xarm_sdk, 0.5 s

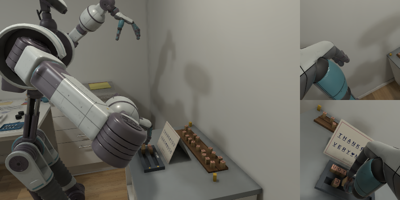R 453 -98 82, 1 0 -100, 100 -7 1, 2, tips 21 42 153, 24 74 155, 9 55 79. L 480 462 584, 0 0 -100, -100 0 0, 119, tips 21 14 152, 30 -130 154, 6 -130 154. Base. Camera 278 -1092 619, 20 93 -30, 97 -22 -3
right.set_servo_cartesian([452.9, -98.0, 81.9, 179.3, 0.1, 85.9])
right.set_gripper_position(17)
right.move_thumb(21.1, 41.7, 152.7)
right.move_index(23.9, 74.3, 154.7)
right.move_middle(8.9, 54.7, 79.0)
left.set_servo_cartesian([480.3, 462.5, 583.7, -180.0, -0.2, -90.1])
left.set_gripper_position(850)
left.move_thumb(21.4, 13.5, 151.9)
left.move_index(29.9, -129.6, 153.6)
left.move_middle(5.8, -130.1, 154.5)
base.move(0.0, 0.0, 0.0)

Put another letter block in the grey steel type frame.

right.set_servo_cartesian([452.7, -98.3, 70.7, 177.7, 0.5, 86.3])
right.set_gripper_position(0)
right.move_thumb(22.9, 53.3, 149.2)
right.move_index(25.7, 63.0, 151.0)
right.move_middle(8.9, 54.8, 79.0)
left.set_servo_cartesian([480.2, 462.3, 583.6, -180.0, -0.2, -90.1])
base.move(-0.1, -0.2, 0.0)
